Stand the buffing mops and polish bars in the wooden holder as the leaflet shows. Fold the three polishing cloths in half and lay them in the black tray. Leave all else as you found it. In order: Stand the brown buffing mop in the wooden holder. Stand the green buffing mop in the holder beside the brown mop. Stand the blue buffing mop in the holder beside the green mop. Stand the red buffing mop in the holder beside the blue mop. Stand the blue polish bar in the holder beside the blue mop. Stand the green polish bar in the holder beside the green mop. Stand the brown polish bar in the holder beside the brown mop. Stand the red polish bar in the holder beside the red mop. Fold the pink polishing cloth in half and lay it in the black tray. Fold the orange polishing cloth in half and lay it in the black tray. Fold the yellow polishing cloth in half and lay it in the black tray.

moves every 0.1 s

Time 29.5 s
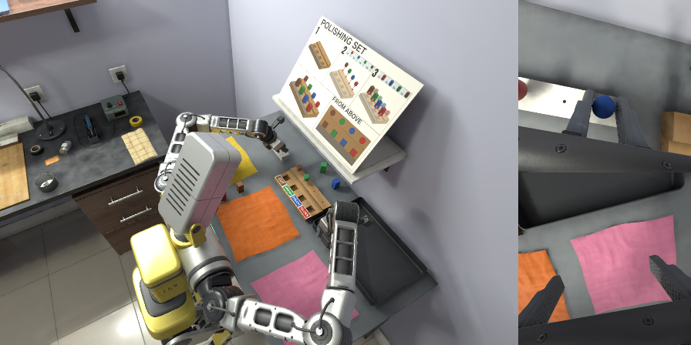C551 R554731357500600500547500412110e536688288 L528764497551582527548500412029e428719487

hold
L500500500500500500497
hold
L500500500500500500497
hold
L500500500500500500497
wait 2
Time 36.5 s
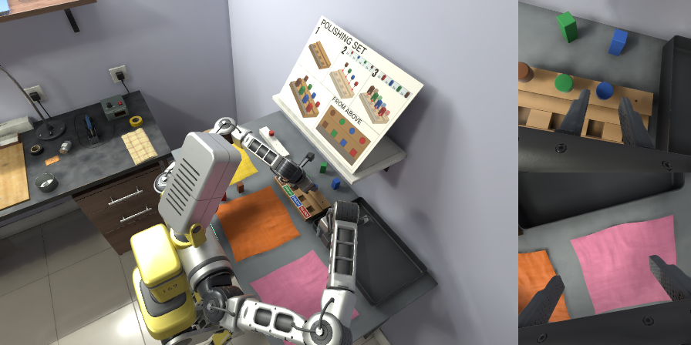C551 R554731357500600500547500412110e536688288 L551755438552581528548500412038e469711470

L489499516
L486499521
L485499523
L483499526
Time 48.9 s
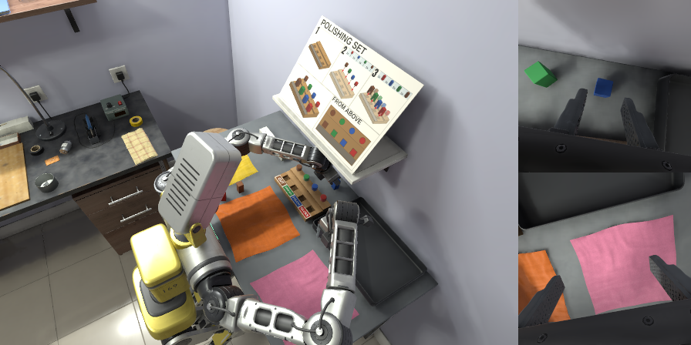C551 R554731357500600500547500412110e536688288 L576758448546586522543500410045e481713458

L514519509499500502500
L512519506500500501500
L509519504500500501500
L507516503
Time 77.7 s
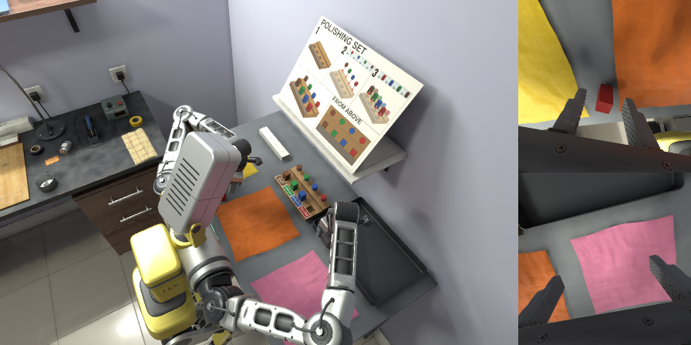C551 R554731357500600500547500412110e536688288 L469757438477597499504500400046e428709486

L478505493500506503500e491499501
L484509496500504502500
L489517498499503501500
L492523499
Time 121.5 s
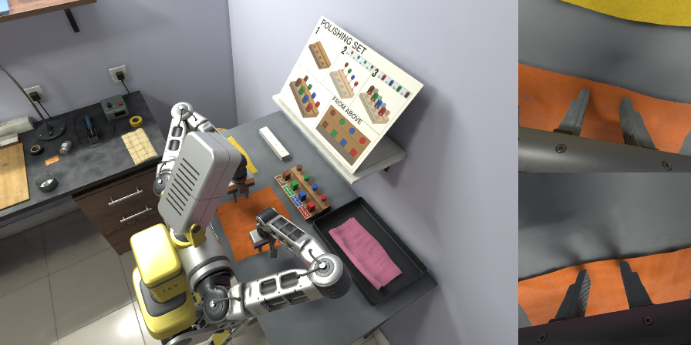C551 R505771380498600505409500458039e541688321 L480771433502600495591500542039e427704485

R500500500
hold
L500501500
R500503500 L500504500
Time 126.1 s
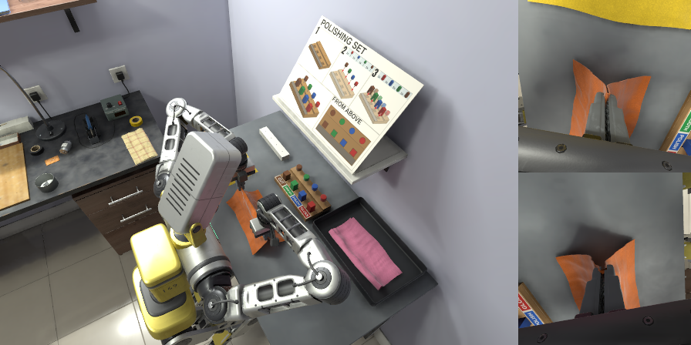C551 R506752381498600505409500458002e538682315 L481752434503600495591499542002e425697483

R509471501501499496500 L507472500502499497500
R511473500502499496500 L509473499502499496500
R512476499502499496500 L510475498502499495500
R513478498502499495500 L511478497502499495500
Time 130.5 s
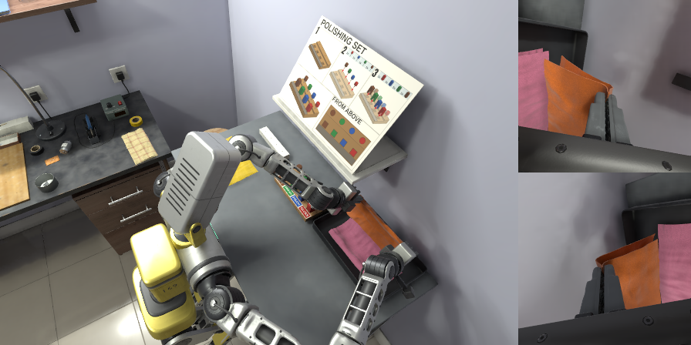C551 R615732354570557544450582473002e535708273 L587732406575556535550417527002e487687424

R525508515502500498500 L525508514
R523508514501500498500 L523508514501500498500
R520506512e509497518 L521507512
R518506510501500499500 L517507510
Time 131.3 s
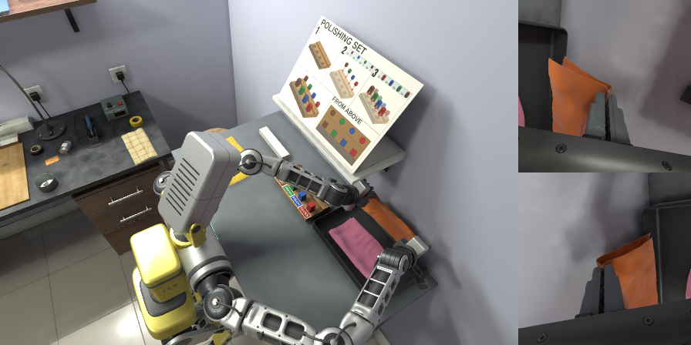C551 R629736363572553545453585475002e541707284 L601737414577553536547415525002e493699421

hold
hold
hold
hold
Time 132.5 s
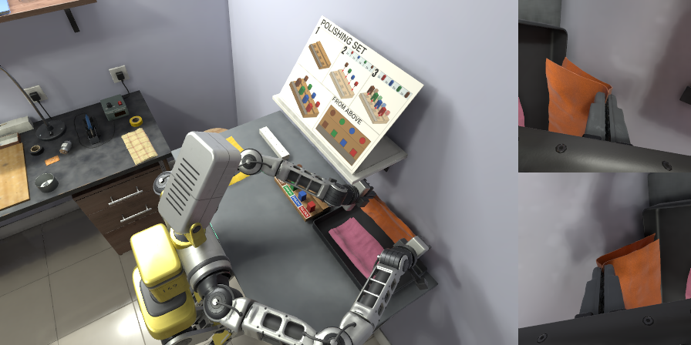C551 R629736362572553545453585475002e541707284 L601737414577553536547415525002e493699421

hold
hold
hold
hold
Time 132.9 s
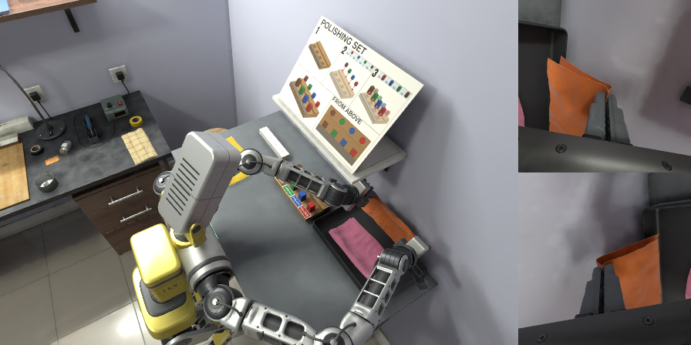C551 R629737362572553545453585475002e541707284 L601737414577553536547415525002e493699421

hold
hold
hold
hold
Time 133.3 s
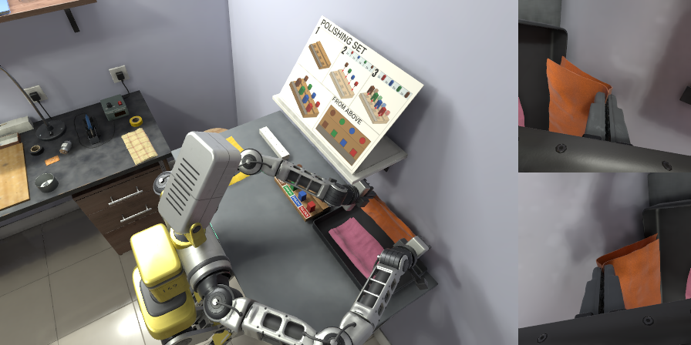C551 R629737362572553545453585475002e541707284 L601737414577553536547415525002e493699421

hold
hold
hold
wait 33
R496500498 L496499498
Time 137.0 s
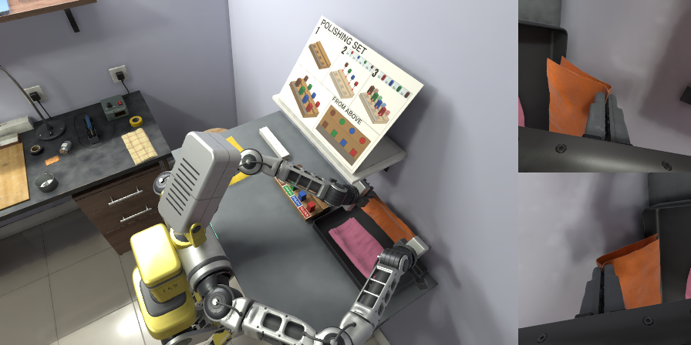C551 R629737362572553545453585475002e541707284 L601737414577553536547415525002e493699421

R491499495499500501500 L492498495499500501500
R489499494499500502500 L490499495499500502500
R491502495499500503500 L490502495499500503500
R494508496499500503500 L493508496499500503500
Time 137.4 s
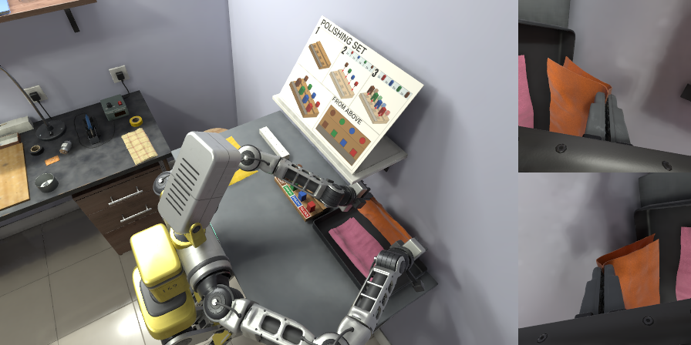C551 R626736361571555545451583474002e540707281 L598736412576555535548416526002e491696423

R495512497498500503500 L496512497498500503500
R497514498 L498514499
R499511500499500501500 L499511500499500501500
R500506500 L499506500
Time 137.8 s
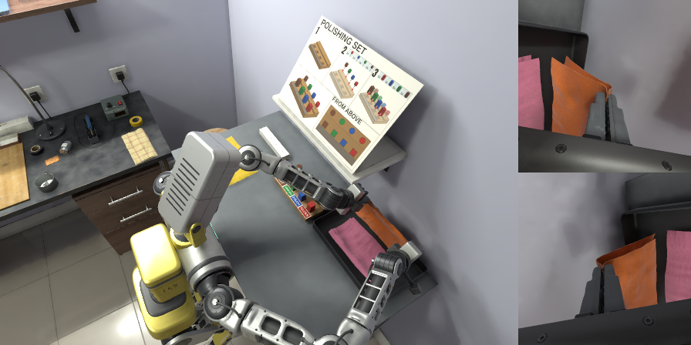C551 R624742360568559543448581472002e540708281 L596742411574558534551419528002e492698424

hold
L500500500
hold
hold
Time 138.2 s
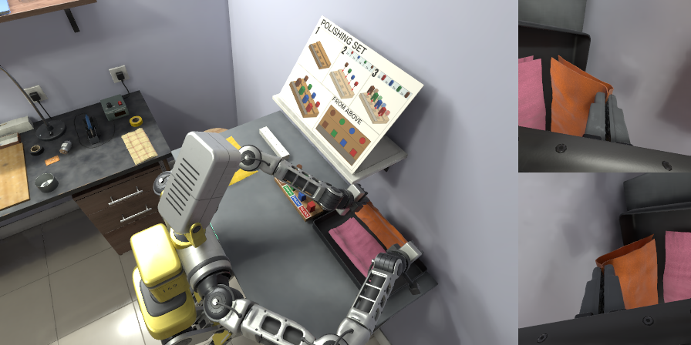C551 R624742360568559543448581472002e540709281 L596742411574559534551419528002e492698424

hold
hold
hold
hold
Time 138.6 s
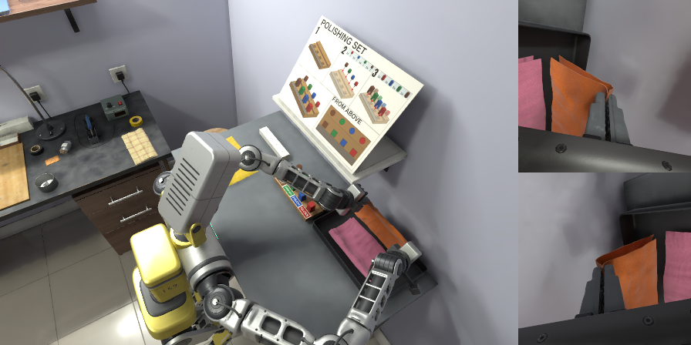C551 R624742360568559543448581472002e540709281 L596742411574559534551419528002e492698424

hold
hold
hold
hold
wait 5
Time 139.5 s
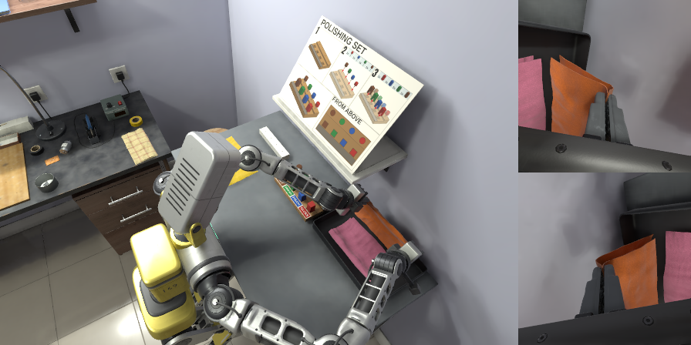C551 R624742360568559543448581472002e540708281 L596742411574559534551419528002e492698424

R499505499500500501500 L499505499500500501500
R497510498499500502500 L497510498499500502500
R496512498498500503500 L496512498499500503500
R495511497498500503500 L495511498498500503500
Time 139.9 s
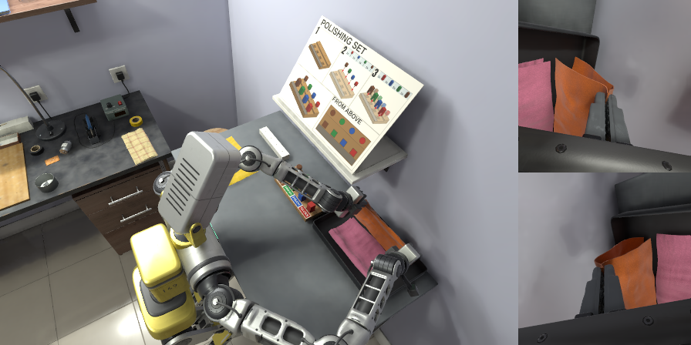C551 R623746359566562542446579471002e540709280 L595746410572561533554421529002e492699424

R492511496498500504500 L493510496498500504500
R491511495498500504500 L491510495498500504500
R490510494498500505500 L489510494498500505500
R489511494497500505500 L488510494497500505500
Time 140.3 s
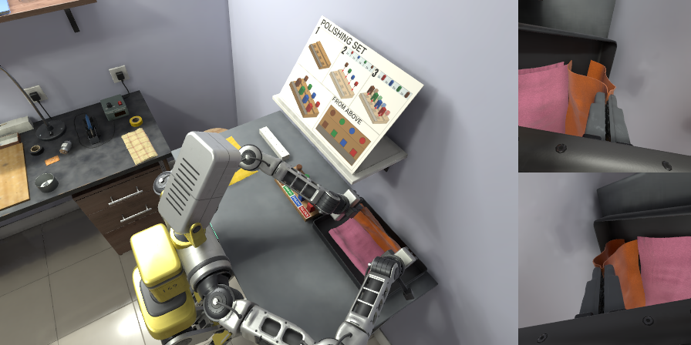C551 R619751357562567540441574468002e539710279 L590751408567567531559426532002e492699425

R488511494497500506500 L489511493497500506500
R489511494496500506500 L489511494496499506500
R489511494496500507500e499495500 L489512494496500507500
R488511494496500507500e499495500 L488512494496500507500
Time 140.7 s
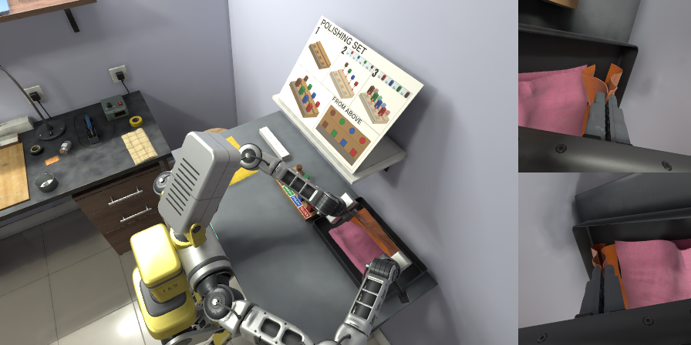C551 R614756354555575536434566465002e538709278 L586756405561575527566434536002e492700427

R488511494496500507500e499499499 L488511494496500508500
R489512493496500508500 L489511493496500508500
R489511493496500508500 L489511493496500508500
R489510494496500508500 L488511494496500507500
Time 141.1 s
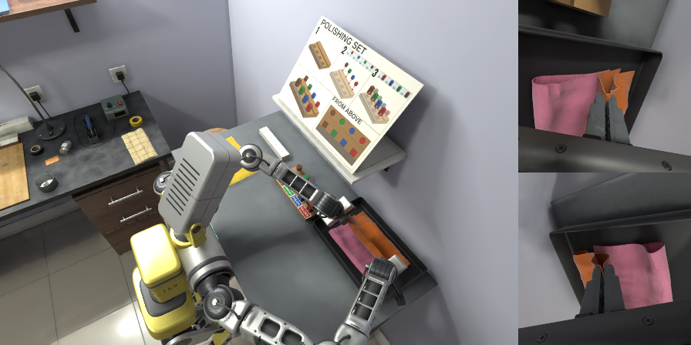C551 R608760351546583532427556461002e538709277 L581760402551583523573444539002e492702428

R488510494496500508500 L488510494496500507500
R488510494496500507500 L489510494496500507500
R489510494496500507500 L489509494496500507500
R490509494496500507500 L489509494496500507500
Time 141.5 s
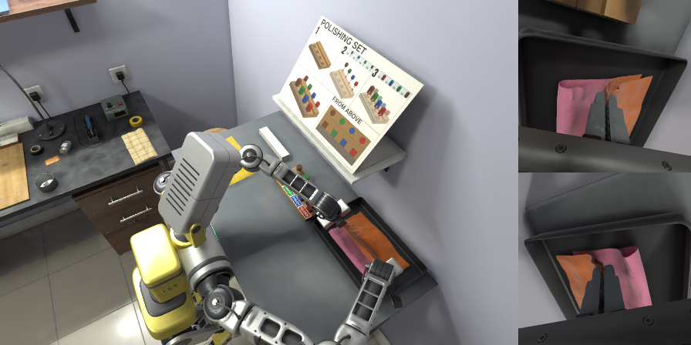C551 R604765348537589527421545458002e538710278 L575765400543589517578454543002e493703429

R490508494496500506500 L490509494496500507500
R490508494496500506500 L490508495497500507500
R490508495497500506500 L491507495497500506500
R492506496497500505500 L492506495497500505500
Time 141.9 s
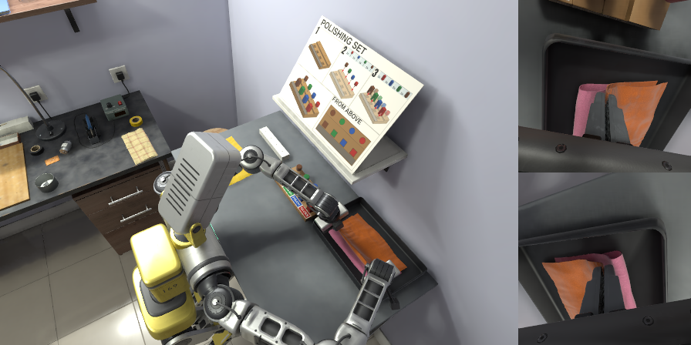C551 R599768346529593522418536456002e539710278 L571768397534593513582464544002e493705429

R495504497498500503500 L495504498
hold
L500500500
hold
R500500500500500500522 L500500500500500500522
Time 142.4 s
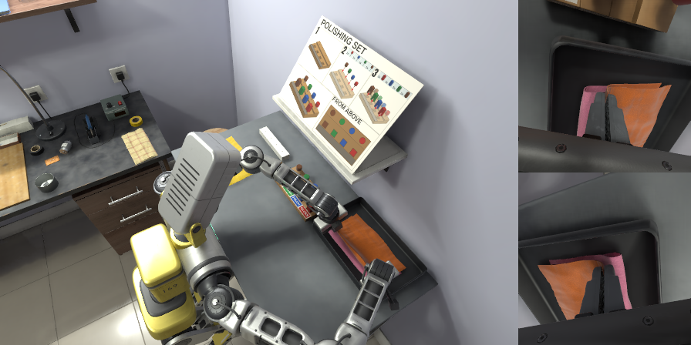C551 R598769346528594521417534455002e539710278 L571769397533594512582466545002e493706429

hold
hold
hold
R500498500 L500499500
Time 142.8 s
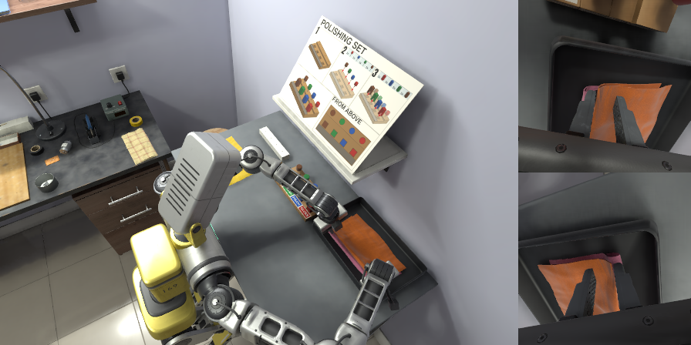C551 R598769346528594521417534455024e539710278 L570769397533594512583466545024e493706429

R501493500 L501494500
R501488501501500499500 L501488500501500499500
R501484501502500498500 L501483500501500498500
R502482501501500497500 L501481501501500497500
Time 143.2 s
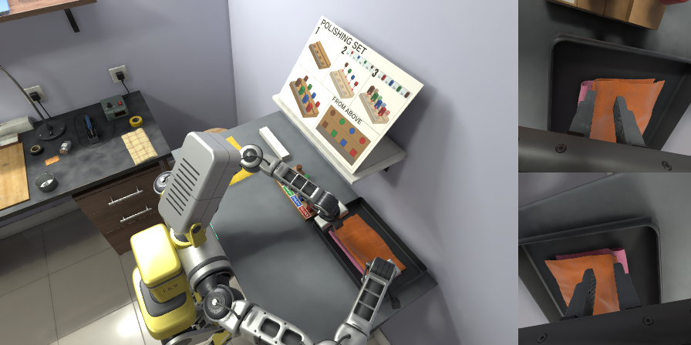C551 R599765346528593522418535456024e538709277 L571765397533593513582465545024e493704429

R502483501501500497500 L502483502501500497500
R501486501 L501486501501500498500
R501492500 L500492500
hold
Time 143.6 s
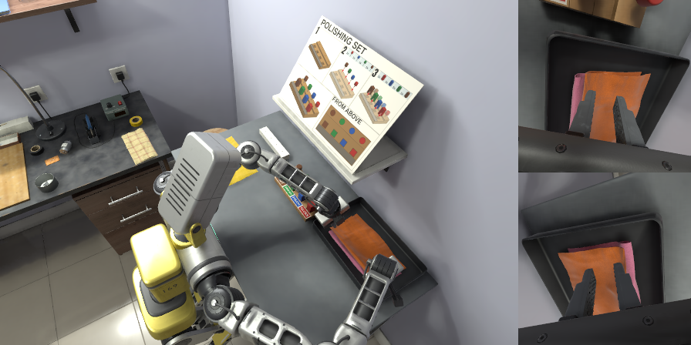C551 R599758346531592523419539456024e537708277 L571758397537592514581461544024e491700430

hold
R500500500
R498499500500500500504 L499499500500500500504
R489497498499500502500 L490497498499501502500
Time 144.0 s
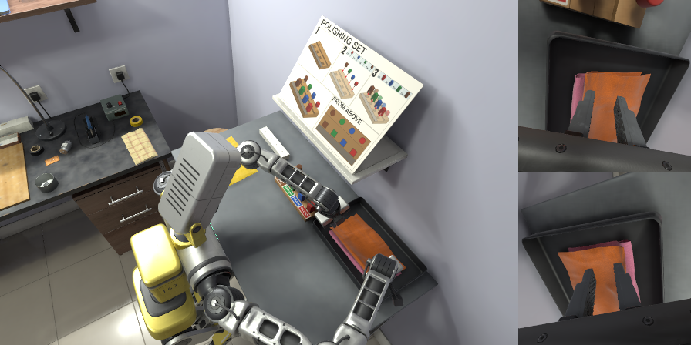C551 R599758346531592523419538456028e537708277 L571758397536592514581461544028e491700430

R479495495498501504509e494495492 L480494497498501504508
R471493494497501505500 L474493497497501506500
R468492495497501506505 L471493498497501507504
R466493497496502507500 L469493500497502506500
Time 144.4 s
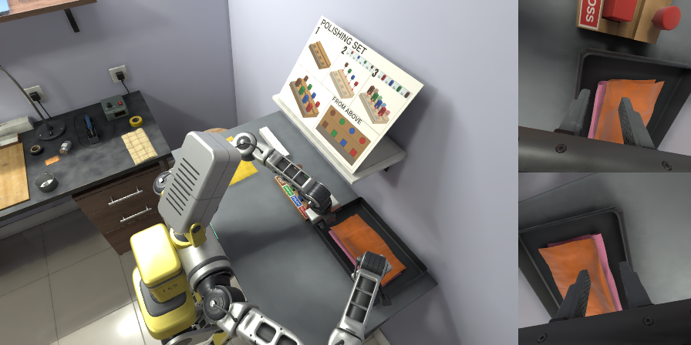C551 R588755344525595519416531456038e535706273 L561755396530595510584469544038e488696436

R463494499496502507500 L467493502497502506500
R462495502497502507500 L466496504497502507500
R462498504497503507500 L466498507497503507500
R462499507497503506500 L466499511497503507500
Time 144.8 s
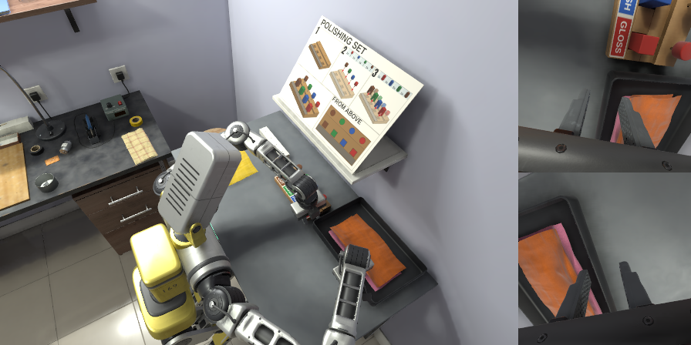C551 R569753345515598513411519459038e533705272 L544753399520598504589480542038e483693445

R460500512497503506500e501491505 L465500515497503506503e481495525
R459501516497503506500e503488509 L464501517497503506500
R458501519497503505500 L463501521497503506500
R458501523498503505500 L464501524498503505500
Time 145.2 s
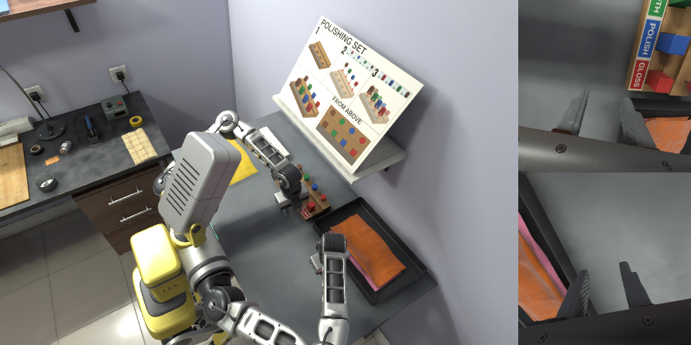C551 R551753353508599508408511462038e535701276 L528753407512599499592489538041e473692458

R459501525499503505500 L465501526498503505500
R461501526499504505500 L468501528499504505500
R463501526499504504500e507483530 L472501529499504504500
R466501526499504503500 L476501530499504503500
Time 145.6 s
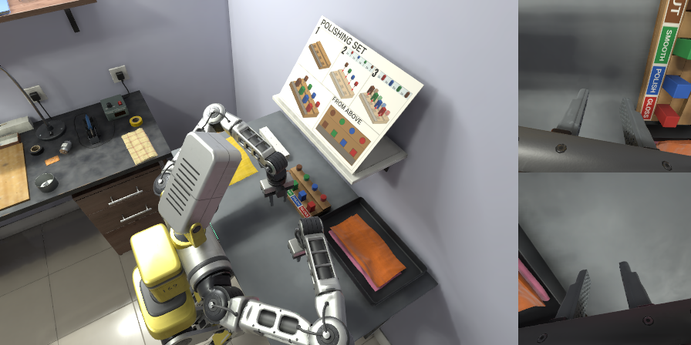C551 R535754364502600506406504467038e539695287 L515754419506600496594495533041e461694470

R468501526499504503500 L480501531499504503500
R471502525500504503500 L483502530500504503500
R473502525500505502500 L484502529500505502500
R475501524500505501500 L485501527500505501500e476505512
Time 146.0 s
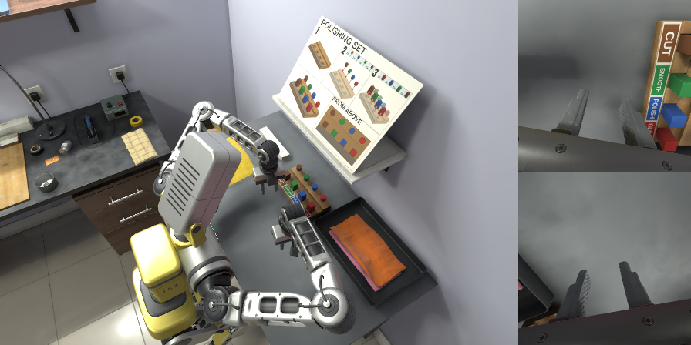C551 R524755374500600505404501473038e541689302 L508754431503600495596498527041e450698478

R478501523500505501500 L486501525500505501500e477504510
R482502520500504501500 L487501522500504501500e480505508
R485502518500503501500 L489502519500503501500
R490500511 L494501511500502501500
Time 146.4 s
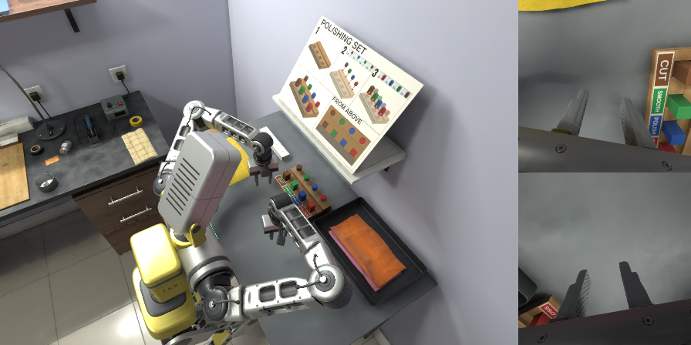C551 R514755383499600505402500479038e540686314 L502755441501600495598500521041e440700482

hold
L500500500
R501500500
hold
hold
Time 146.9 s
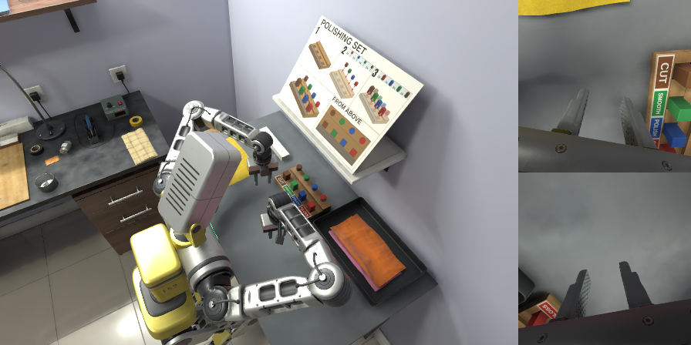C551 R514755384499600505402500479038e540686315 L502755442501600495598500520041e440700482

hold
R500500500500501500500 B500500502
B500500504
R500500500500500500500 B500500506
B500500507
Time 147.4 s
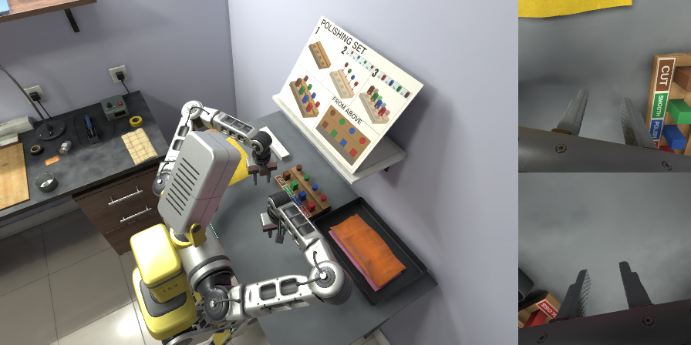C551 R514755385499600505402500479038e541686316 L501755442501600495598500521041e439700482

B500500509
B500500510
B500500512
B500500513
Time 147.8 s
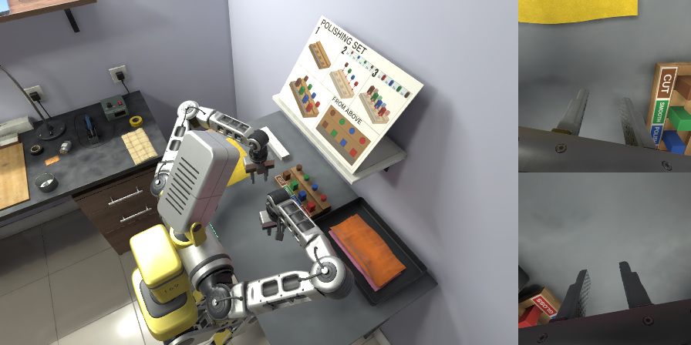C551 R513755387498600505403500475038e542686319 L498755445501600495597500525041e435700482

B500500514
B500500515
B500500517
B500500517
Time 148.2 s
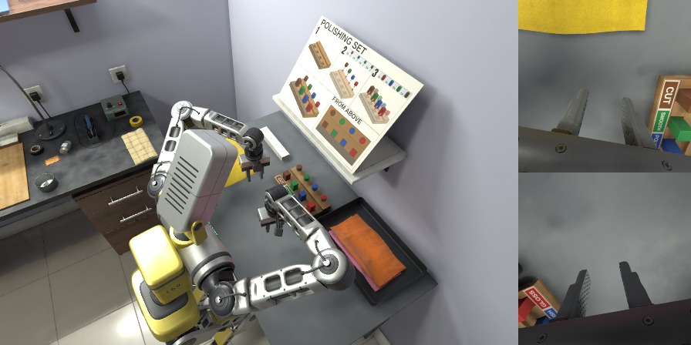C551 R511755391498600505404500471038e544686324 L494755447501600495596500530041e429700481

B500500517
B500500517
B500500517
B500500517
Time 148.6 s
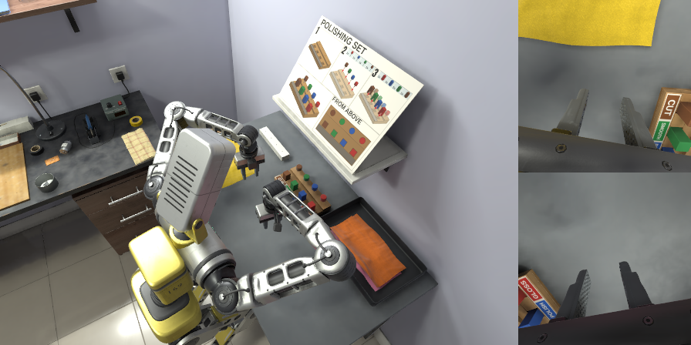C551 R510755395498600505406500466038e545686330 L489755450502600495594500534041e423700481

B500500517
B500500516
B500500515
B500500514
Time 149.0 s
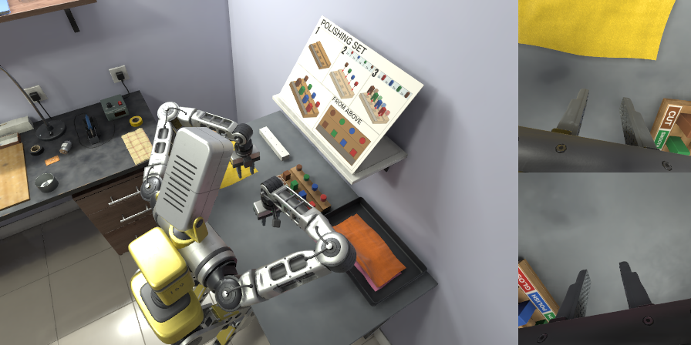C551 R508755398498600505408500461038e547686335 L485755453502600495592500539041e417700480

B500500513
B500500511
B500500510
B500500508
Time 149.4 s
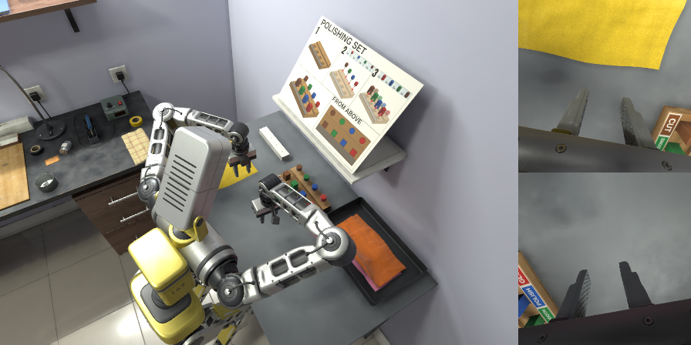C551 R506755400498600505409500458038e547686339 L482755454502600495591500542041e412700479

B500500506
B500500505
hold
hold
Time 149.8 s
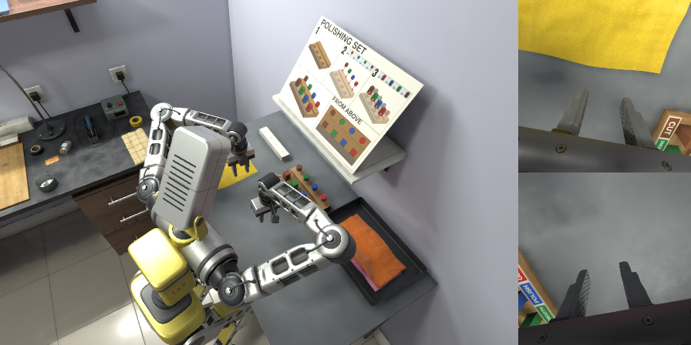C551 R506755401498600505410500457038e548686341 L480755455502600495590500543041e410700479

hold
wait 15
R494500509500499500500 L492500508500499500500
R487500519 L484500516
R482501525501498500500 L479501522500499500500
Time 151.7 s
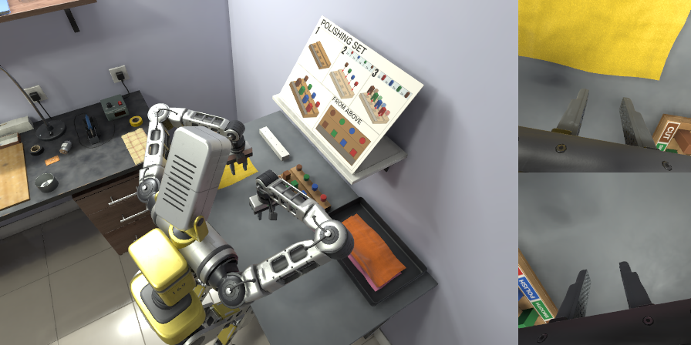C551 R503755405498600505410500456038e546686345 L477755458502600495590500544041e406701479

R482502526 L477501524500498500500
R481502528501498501500 L476502526500498500500
R479502530501498501500 L475503527500498500500
R478503531501498501500 L474503528500498500500
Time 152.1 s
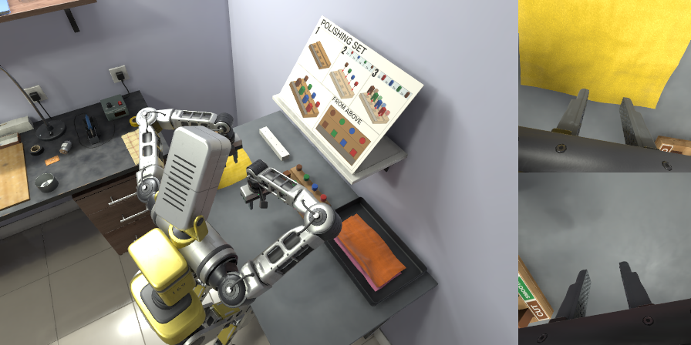C551 R496756416497600506411500454038e540687359 L468756468502600495589500546041e394706479

R477504532502498500500e480502530 L473503529500498500500
R477505532502498500500e478502529 L473505529500498500500
R477505531501498501500 L475506529
R478506530501499501500 L476506529500499501500
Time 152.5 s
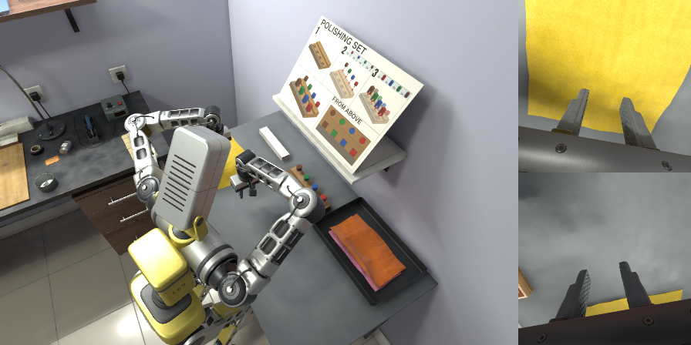C551 R485758431496600507413500451038e531689372 L455758482503600495587500549041e382711476

R479507529502499500500 L476507529
R479508527502499500500 L477508527501499500500
R479508526501499501500 L479508526
R481508525501499501500 L482508525500499500500
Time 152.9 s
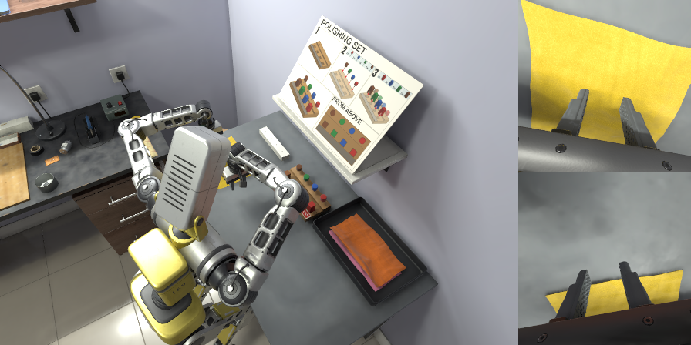C551 R477761442495600508413500450038e522693383 L446761493503600495587500550041e376715474

R483509523 L483509523
R484512520 L485512521
R485515517502500501500 L486514519
R487516515 L489516516
